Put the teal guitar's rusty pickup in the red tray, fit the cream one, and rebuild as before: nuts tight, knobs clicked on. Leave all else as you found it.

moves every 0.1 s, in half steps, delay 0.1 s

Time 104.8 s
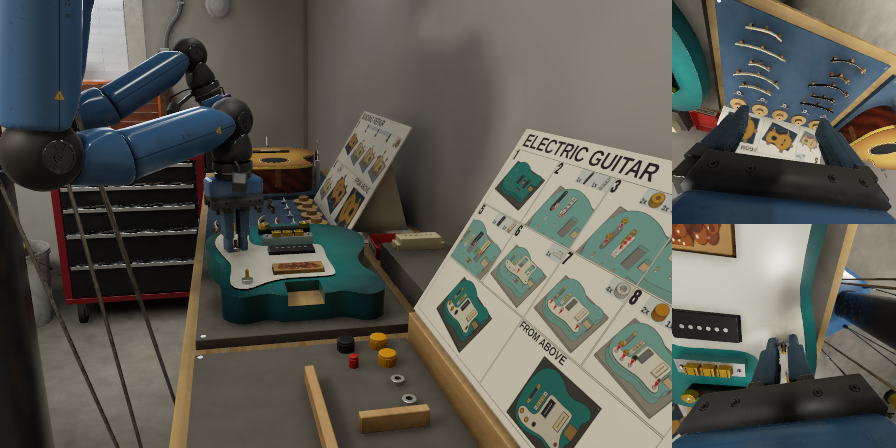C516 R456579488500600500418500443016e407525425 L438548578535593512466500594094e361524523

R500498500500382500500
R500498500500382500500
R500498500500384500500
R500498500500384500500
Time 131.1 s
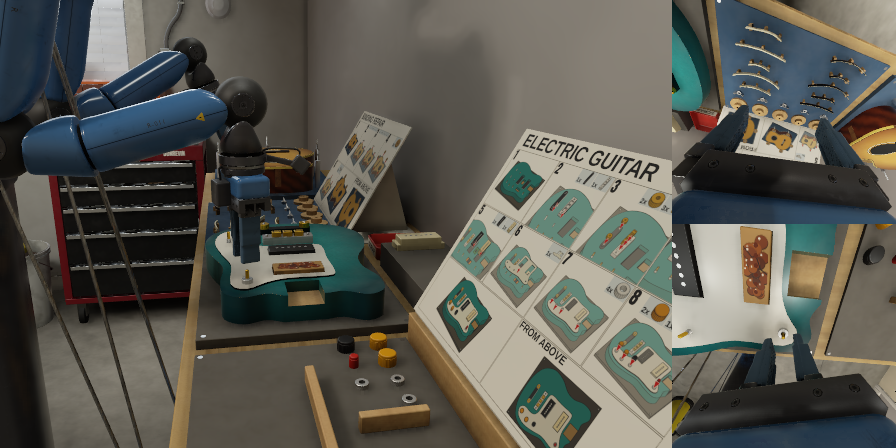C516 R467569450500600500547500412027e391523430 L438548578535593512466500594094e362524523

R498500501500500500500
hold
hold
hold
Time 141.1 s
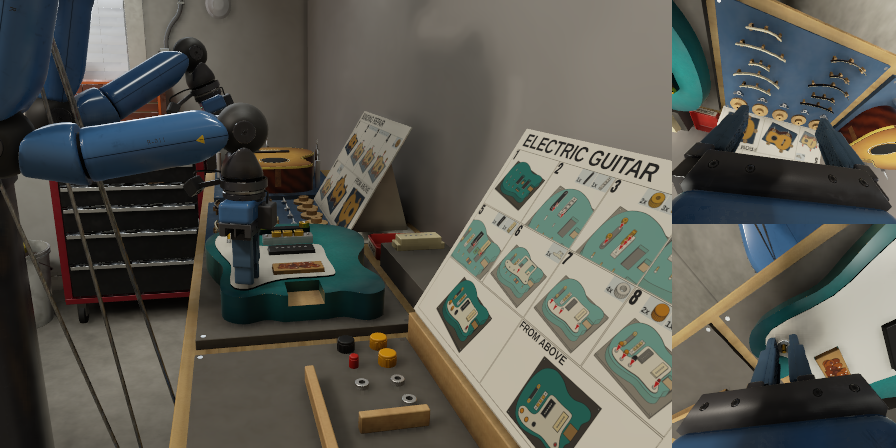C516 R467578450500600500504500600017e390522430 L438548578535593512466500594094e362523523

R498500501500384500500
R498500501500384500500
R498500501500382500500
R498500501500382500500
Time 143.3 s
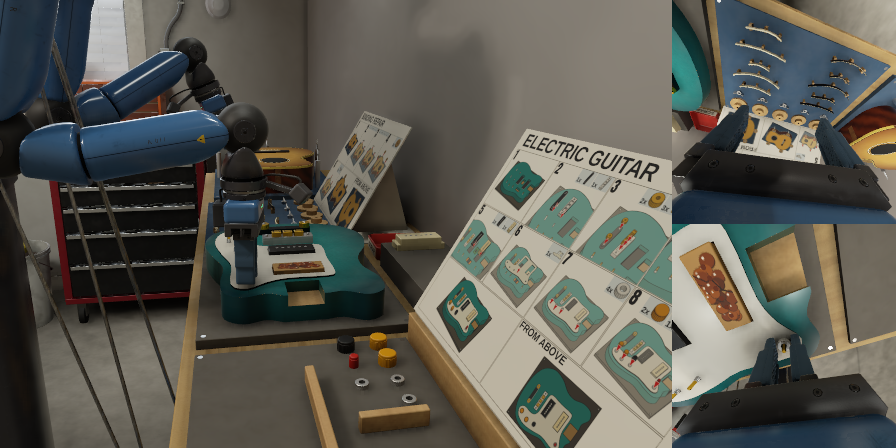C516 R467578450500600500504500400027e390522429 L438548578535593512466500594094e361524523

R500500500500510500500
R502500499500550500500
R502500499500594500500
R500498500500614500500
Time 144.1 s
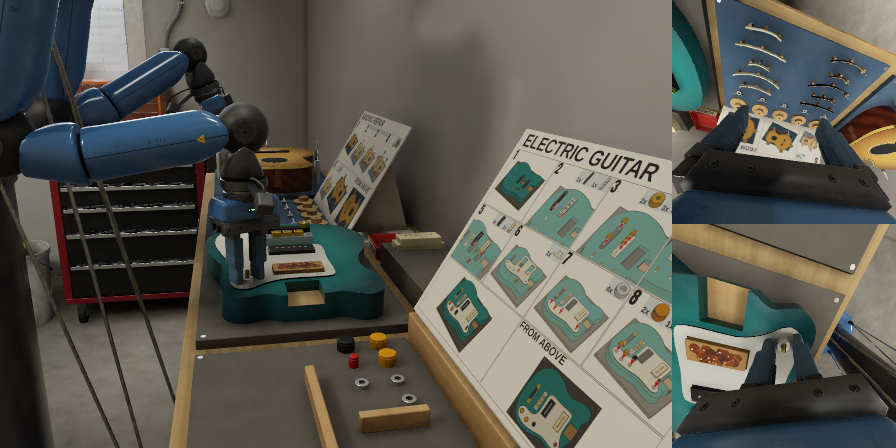C516 R467578450500600500415500447027e390522430 L438548578535593512466500594094e361524523

R500500500500618500500
R500500500500618500500
R500500500500618500500
R498500501500618500500
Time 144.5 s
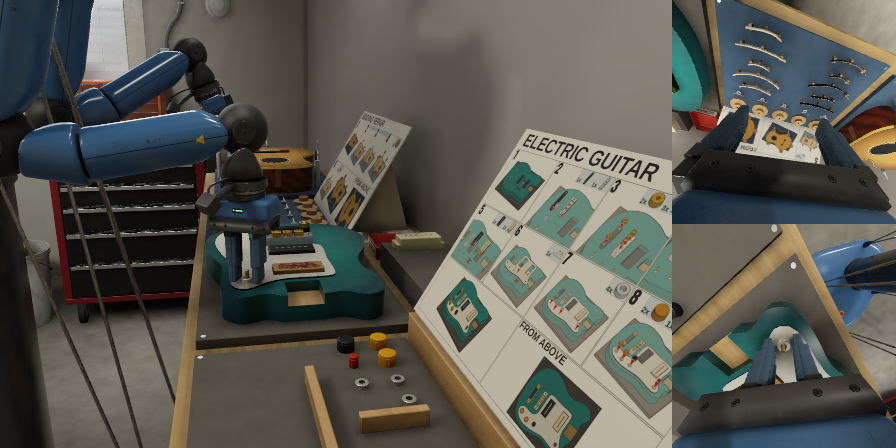C516 R467578450500600500406500533027e390522430 L438548578535593512466500594094e362524523

R498500501500616500500
R500498500501616502500
R500498500501618502500
R500500500500618500500
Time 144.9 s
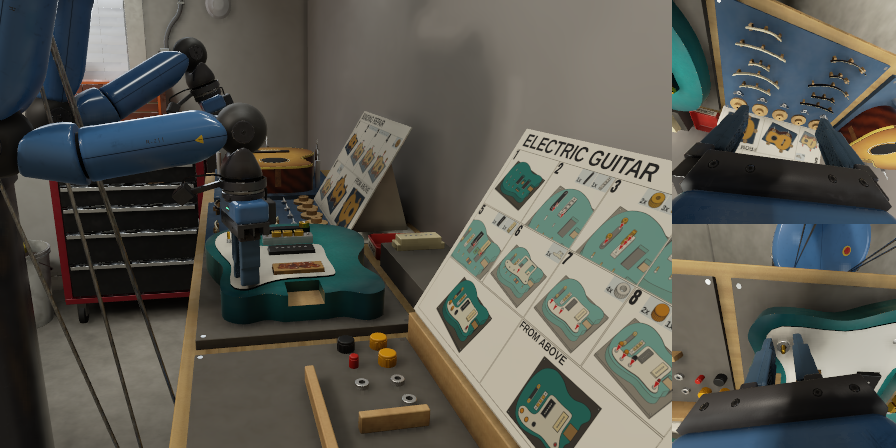C516 R467578450500600500467500594027e390522430 L438548578535593512466500594094e362524523

R500500500500618500500
R500500500500618500500
R500500500500618500500
R500500500500618500500
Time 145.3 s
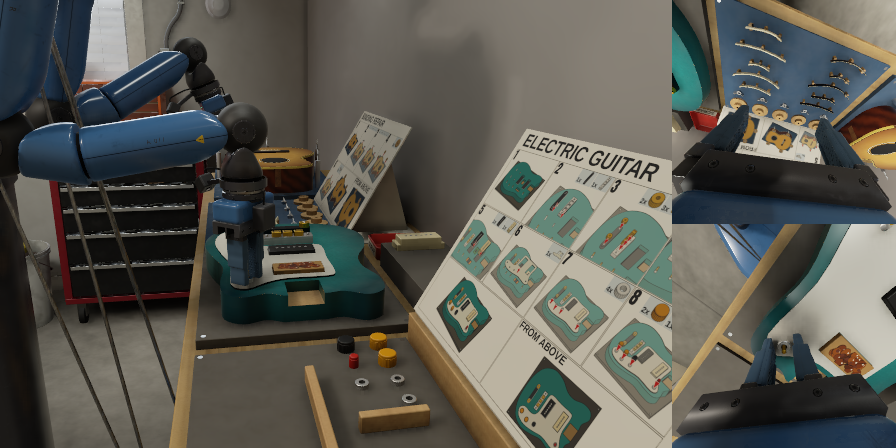C516 R467578450500600500553500585027e390522429 L438548578535593512466500594094e362524523

R500500500500618500500
R500500500500616500500
R500500500500608500481
R500498500500568500500
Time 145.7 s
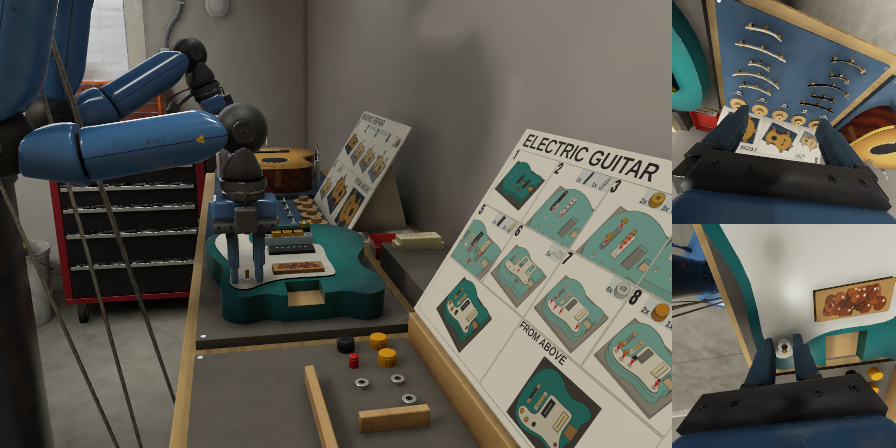C516 R467579450500600500599500511027e390522429 L438548578535593512466500594094e361524523

R500498500500524500500
hold
R497500499500492500500
R497500499500450500500
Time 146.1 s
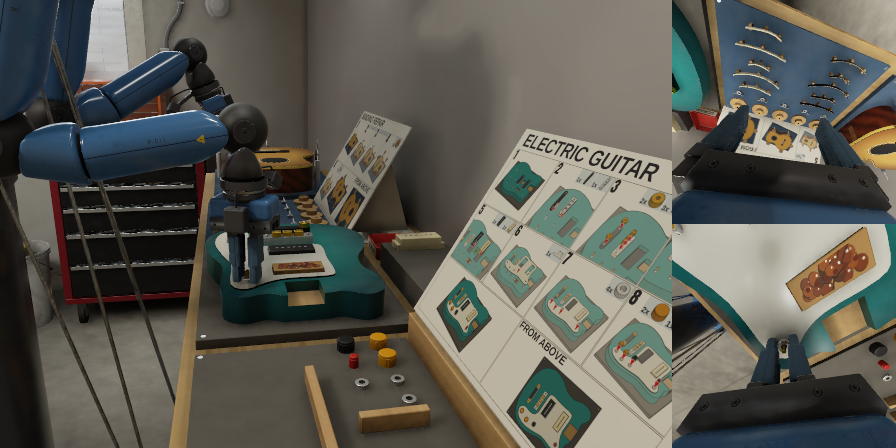C516 R467578450500600500598500480017e390522429 L438548578535593512466500594094e362524523

R497500499500404500500
R498500501500386500500
R498500501500384500500
R500500500500382500500
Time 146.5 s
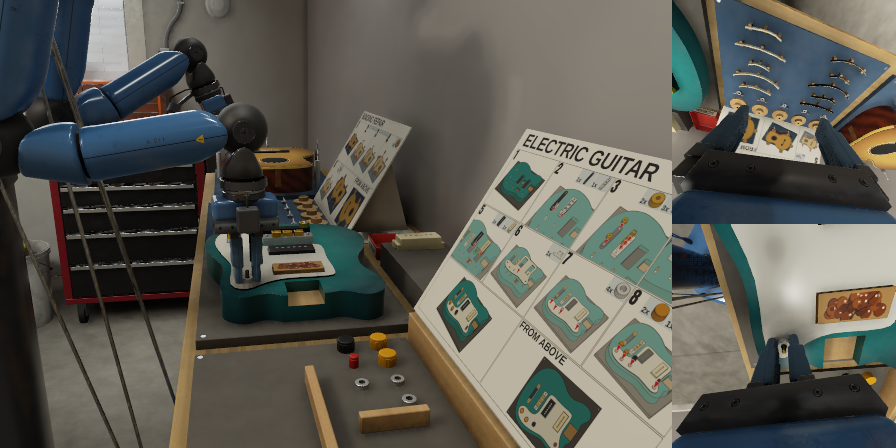C516 R467578450500600500592500539017e389522429 L438548578535593512466500594094e362523523

R500500500500382500500
R500500500500382500500
R500500500500382500500
R500500500500382500500
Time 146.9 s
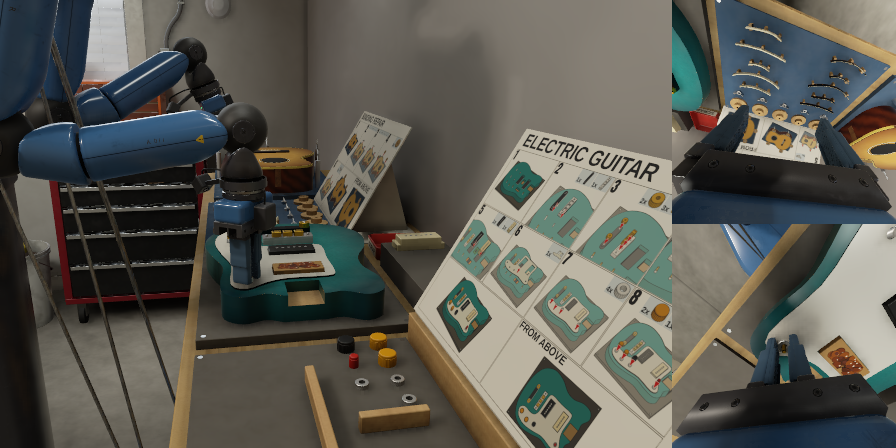C516 R467578450500600500527500596017e390522430 L438548578535593512466500594094e361523523

R500500500500382500500
R498500501500382500500
R498500501500384500500
R498500501500382500500
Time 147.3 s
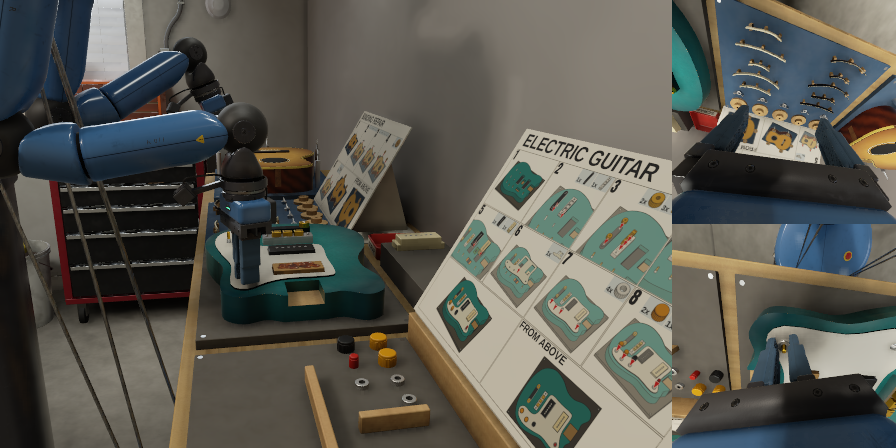C516 R467578450500600500441500581017e390522430 L438548578535593512466500594094e361524523

R498500501500382500500
R498500501500382500500
R498500501500382500500
R498500501500382500500
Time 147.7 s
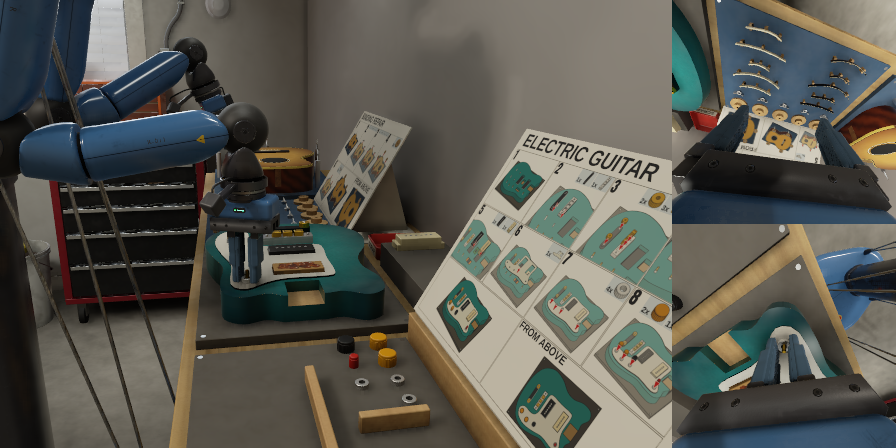C516 R467578450500600500400500505017e390522430 L438548578535593512466500594094e362524523

R498500501500382500500
R498500501500382500500
R498500501500382500500
R498500501500382500500
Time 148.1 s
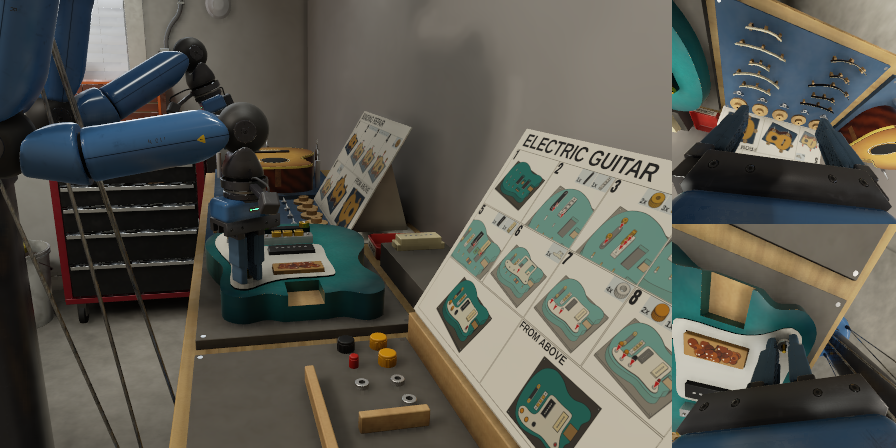C516 R467578450500600500434500425017e390522430 L438548578535593512466500594094e362523523

R498500501500392500500
R498500501500432500500
hold
hold
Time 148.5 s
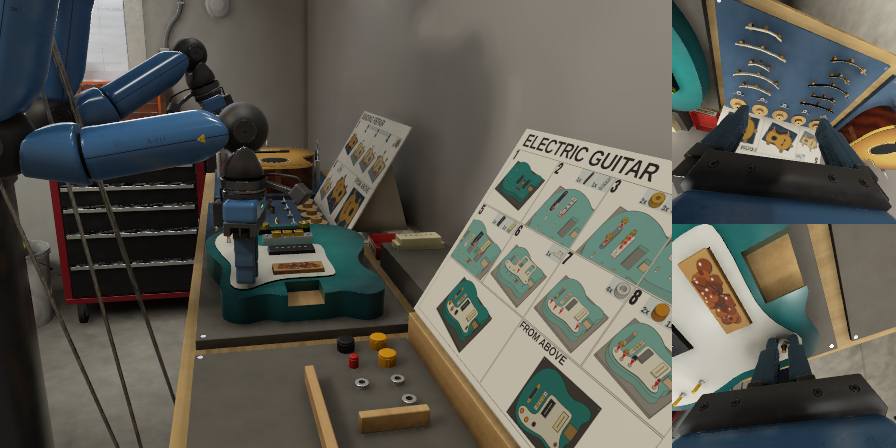C516 R467578450500600500502500400017e390522429 L438548578535593512466500594094e362524523

hold
R498500501500500500510
hold
hold
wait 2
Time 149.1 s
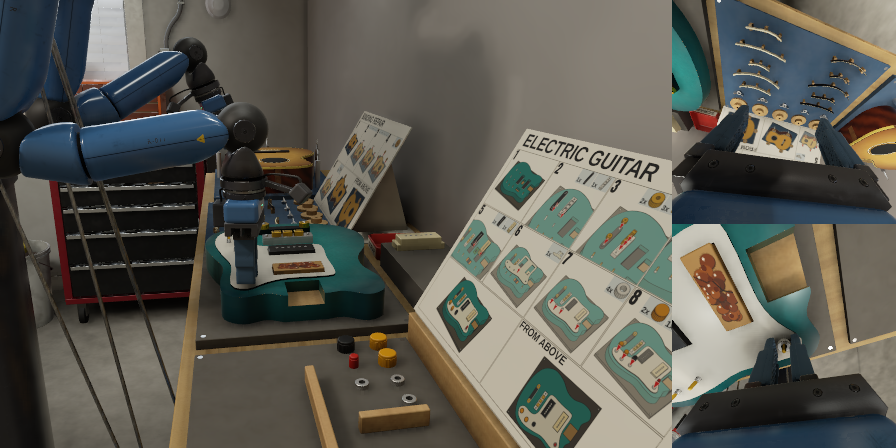C516 R467578450500600500504500400027e390522429 L438548578535593512466500594094e361524523

hold
R500500500500526500500
R500500500500574500500
R500498500500608500500
